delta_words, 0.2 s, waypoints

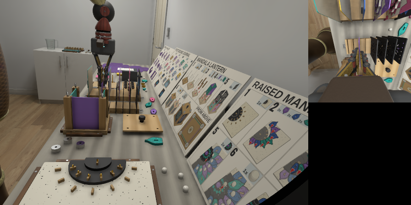R -201 228 838, -1 100 0, 99 1 13, 2. Base. Camera 359, 3 34 94, 100 -9 0

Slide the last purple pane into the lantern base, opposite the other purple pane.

R up 37 near 1 close 2 B500500500
